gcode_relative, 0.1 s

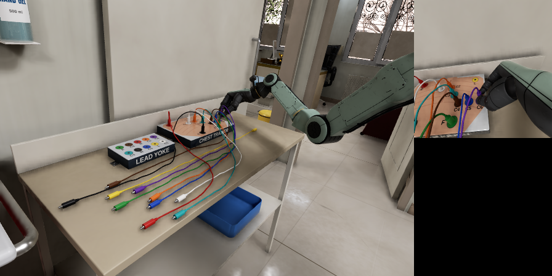R 786 61 73, 0 65 -76, 100 -2 -2, 0, tips 19 44 148, 22 69 150, 8 54 76, -14 52 68. Base. Camera -114 749 424, 76 -52 -40, -53 -85 9

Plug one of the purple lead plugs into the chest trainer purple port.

G91 G1 X0.1 Y2.0 Z-1.0 A-0.2 B0.3 C-1.0 S0.0
